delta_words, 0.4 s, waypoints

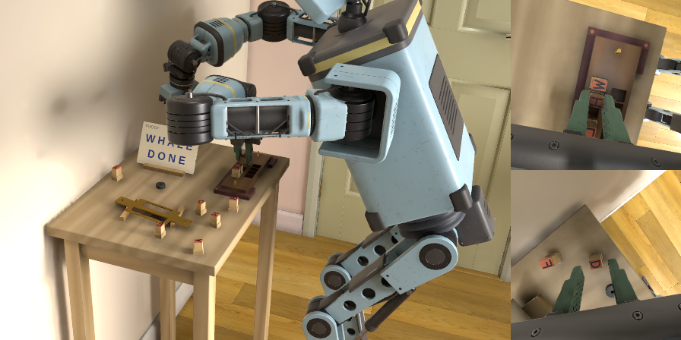R -188 795 1798, -12 98 13, 69 -1 72, 34. L 9 815 1632, 10 95 29, 95 0 -32, 18. Base. Camera 863, 2 46 89, 100 -5 0

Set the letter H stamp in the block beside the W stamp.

R right 0 cw 1 L left 1 down 9 tipaway 0 close 5 B500500500
